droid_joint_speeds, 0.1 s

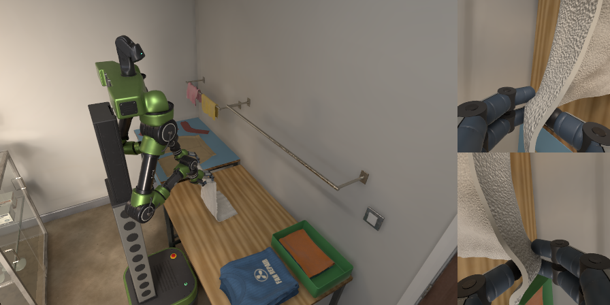R joints -28 -32 139 -1 -90 21, 373 -107 344, 82 15 -56, 56 0 83, 0, tips 0 -4 142, 12 6 144, -12 6 144. L joints -30 -31 138 -1 -90 23, 375 98 345, 81 -16 -56, -57 0 -82, 0, tips 0 4 140, 12 -7 144, -12 -7 144. Torso joints 842. Base. Camera -169 -1261 1349, 42 73 -54, 87 -48 3

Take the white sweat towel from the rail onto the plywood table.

[-0.13, -0.14, -0.13, 0.15, -0.02, 0.16, 1.00, 0.000, 0.000, 0.000, 0.000, 0.000, 0.000, 0.000, 0.000, 0.000, -0.11, -0.19, -0.10, 0.17, 0.02, 0.07, 1.00, 0.000, 0.000, 0.000, 0.000, 0.000, 0.000, 0.000, 0.000, 0.000, 0.000, 0.000, 0.000, 0.00]
